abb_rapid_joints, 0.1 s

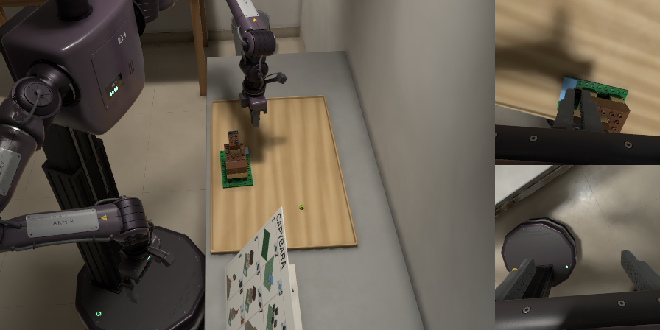R joints 53 77 -83 124 -69 -23 132, 306 -297 128, 0 0 -100, 0 -100 0, 110. L joints 83 72 -108 118 -69 -13 -9, 362 304 155, 0 0 -100, 60 -80 0, 8. Torso joints 841. Base. Camera 824 -846 1286, -27 63 -73, 93 37 -3
T_ROB_R: MoveAbsJ [52.7,77.0,-83.5,123.8,-68.7,-22.9,132.0], vmax, fine, tool0;
T_ROB_R: g_MoveTo 110.0;
T_ROB_L: MoveAbsJ [83.1,71.6,-108.0,117.7,-68.9,-13.4,-9.3], vmax, fine, tool0;
T_ROB_L: g_MoveTo 8.0;
Set_torso [840.7];
Set_base [0.0,0.0,0.0];

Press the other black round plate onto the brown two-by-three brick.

T_ROB_L: MoveAbsJ [83.9,67.3,-108.2,124.4,-71.2,-15.5,-2.4], vmax, fine, tool0;
T_ROB_L: g_MoveTo 0.2;
